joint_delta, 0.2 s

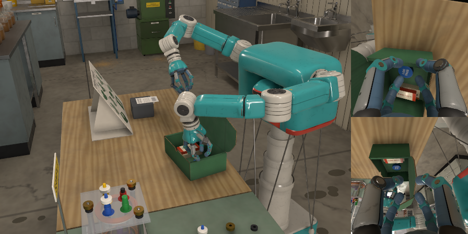R joints 106 73 -91 108 -42 59 90, 432 -154 236, -5 58 -81, -69 57 45, 34, tips 0 -24 123, 23 0 123, 0 23 123, -24 0 123. L joints 91 36 -79 61 -74 97 88, 537 166 109, -25 -1 -97, 69 70 -19, 35, tips 0 24 123, 24 0 123, 0 -24 123, -24 0 123. Torso joints 376. Base. Camera 1069 1129 777, -38 -82 -43, -90 43 -3

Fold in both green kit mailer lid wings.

R496497498504495492502501t500500500i501500500m500501500r499500500 L494596534592524488504500t500499500i501500500m500500500r500500500
